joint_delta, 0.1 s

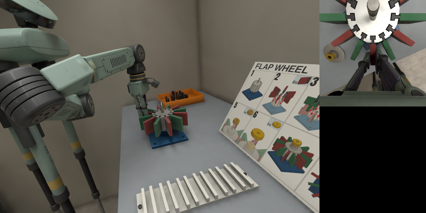R joints 89 107 -61 136 -58 96 84, 499 -70 108, 0 -1 -100, -51 -86 1, 11. Torso joints 618. Base. Camera 464 -685 349, 16 93 -34, 97 -22 -14

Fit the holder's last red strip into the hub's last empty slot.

R500498494504495496501511 B500500500
